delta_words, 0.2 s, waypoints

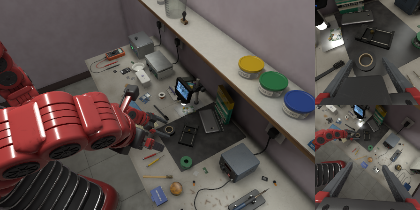R -74 485 292, 21 90 37, 89 -1 -46, 80. L -35 939 631, 69 72 7, 10 0 -99, 80. Camera 975, -6 76 64, 100 8 0

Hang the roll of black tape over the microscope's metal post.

R right 0 L right 14 down 14 away 7 tipaway 0
